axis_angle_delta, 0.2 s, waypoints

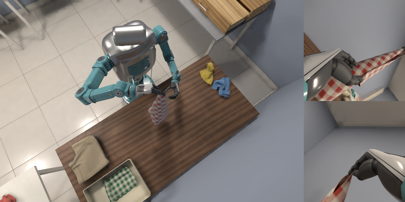R 542 -78 672, 56 66 -50, 38 33 87, 0, tips 10 49 121, 20 39 121, 4 52 128. L 480 45 323, 0 -90 43, -100 0 0, 36, tips 15 -21 124, 21 -73 125, 4 -72 125. Base. Camera 755 -288 1487, -24 16 -96, 55 83 0

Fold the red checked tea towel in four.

right position: 0.0 0.0 0.0; thumb: 0.9 2.2 -1.2; index: -0.2 -1.2 -0.7; middle: 0.1 -1.6 -0.9
left gripper: 3.6; thumb: 0.0 -0.1 -0.1; index: 0.0 0.0 0.0
base: 0.0 0.0 0.0
